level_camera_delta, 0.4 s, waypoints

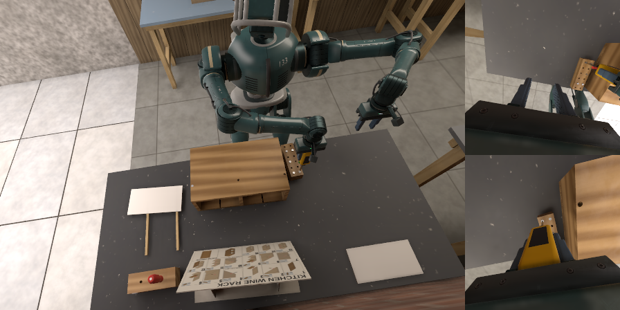R 232 904 477, 0 100 -1, -99 0 -13, 42. L 444 789 536, 0 100 0, -99 0 -11, 44. Base. Camera 1105, -7 87 48, 100 8 0

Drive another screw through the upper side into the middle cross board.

R500501497500500500490 L500500500 B500500500
